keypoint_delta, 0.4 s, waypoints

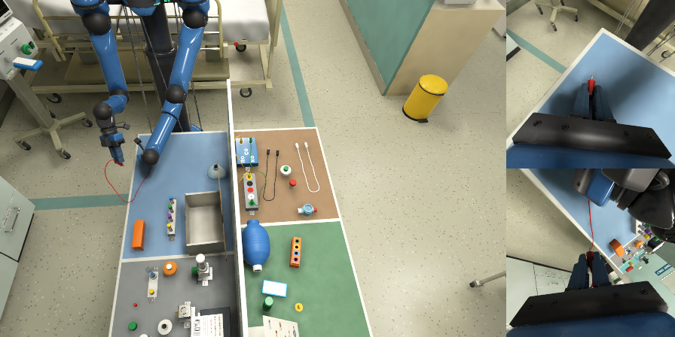R -554 1182 815, 20 79 -58, 89 -40 -23, 13. L -486 1320 944, -34 74 58, 86 0 51, 13. Base. Camera 1338, 4 83 55, 100 -4 0

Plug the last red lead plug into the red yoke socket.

R479489493522495500500504508 L505470508469504479492500491 B500500500
